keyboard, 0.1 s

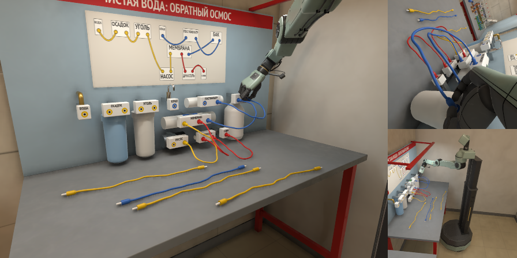R 299 156 1292, -13 87 48, -83 17 -54, 3, tips 22 41 129, 24 74 130, 8 52 89, -13 48 79. Base. Camera 396, 0 24 97, 100 1 0

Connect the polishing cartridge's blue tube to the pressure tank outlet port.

> thumb 0 -3 0 index 0 -1 1
